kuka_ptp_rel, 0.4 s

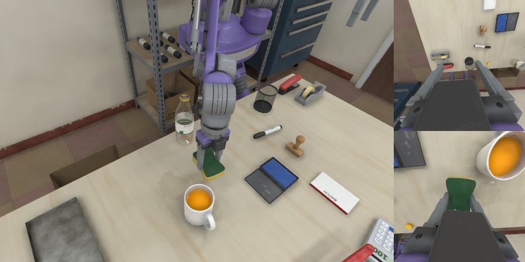R joints 38 46 120 5 83 -28, 439 -559 89, 0 0 -100, -17 -99 0, 48. L joints -26 19 75 -4 82 26, 465 -47 415, 0 0 -100, 0 -100 0, 80. Torso joints 270. Camera 715 -850 632, -53 45 -72, 61 79 5

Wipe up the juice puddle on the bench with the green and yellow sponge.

R: GRIP(46.8)
